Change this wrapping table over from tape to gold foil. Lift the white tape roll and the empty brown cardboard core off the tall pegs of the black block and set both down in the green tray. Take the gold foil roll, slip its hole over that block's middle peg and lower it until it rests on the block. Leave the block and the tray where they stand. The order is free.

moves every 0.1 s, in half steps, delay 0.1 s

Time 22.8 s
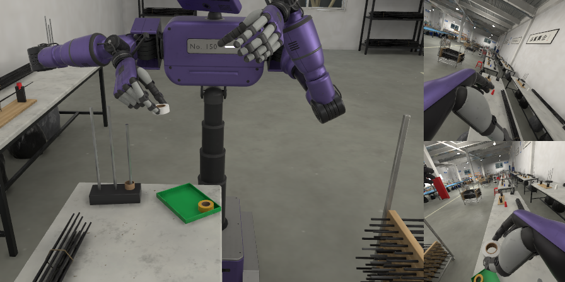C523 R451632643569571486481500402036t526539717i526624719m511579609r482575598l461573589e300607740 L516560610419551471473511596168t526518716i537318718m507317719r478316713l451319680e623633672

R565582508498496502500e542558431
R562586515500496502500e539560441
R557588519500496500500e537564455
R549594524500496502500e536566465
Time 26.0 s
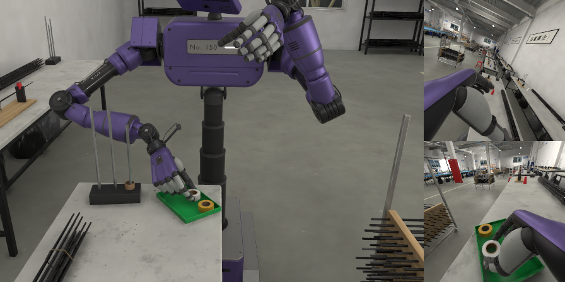C523 R478735656562579499499500400036t526539717i526624719m511579609r482575598l461573589e320658735 L516560610419551472474511596168t526518716i537318718m507317719r478316713l451319680e623633671

hold
R500500504t500509499i501491499
R500502504t500501500i500499500
Rt500499500i500501500
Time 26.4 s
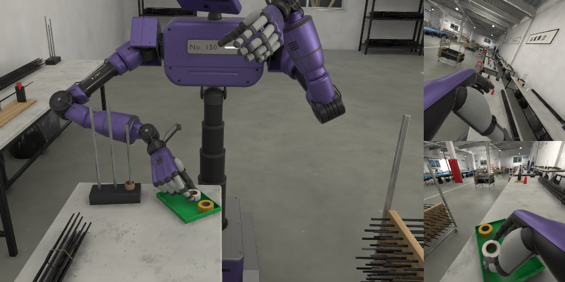C523 R478735657562579499499500400037t526539717i526625719m511579609r482575598l461573589e320658736 L516560610419551472474511596168t526518716i537318718m507317719r478316713l451319680e623633671

Rt500498500i500502500
Rt500497500i500503500
Rt500494500i500506500m500499504r500499503l500499503
Ri500504500m500498511l501496505
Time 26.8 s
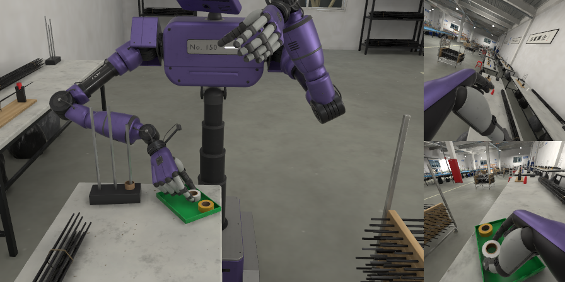C523 R478735657562579499499500400042t526535718i526628719m511579609r482575599l461573589e320658736 L516560610419551472474511596168t526518716i537318718m507317719r478316713l451319680e623633671

Rt500498500m500497513r500497510l502496510
Rm500499513r500498507l501499506
Rm500500509l501500506
Rt501499500r500500504
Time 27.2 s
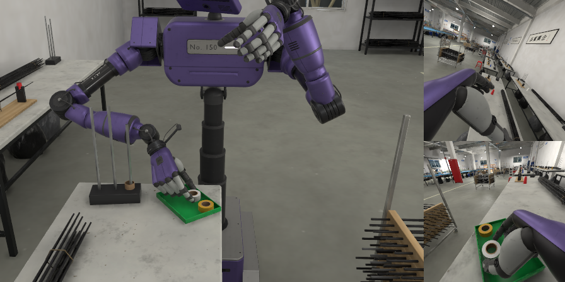C523 R478735657562579499499500400045t526533718i526632719m511576626r483572608l462570598e320658736 L516560610419551472474511596168t526518716i537318718m507317719r478316713l451319680e623633671

Rm500500503l501500503 Li498500500m500511500r500503500
R500500502r500500504l501500503 Li495500500m500545491r500534500l501514507
Rr500500504 Li492500499m501587458r501589476l506562509
Rl501499502 Li492500499m503587421r504604424l512604475
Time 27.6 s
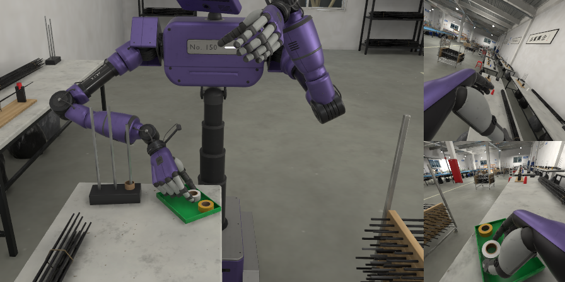C523 R478736656562579499499500400045t526532717i526632720m511576630r483572613l462569603e320658736 L516560610419551472474511596157t526519716i533318718m507353714r478342713l452330686e623633671

Rr500499502 Lm504550433r504566411l511590424
Lr502519443l506541424
Rr500499501 Lm501503488r501501483l500503455
Lm500501491r501500496l501499490
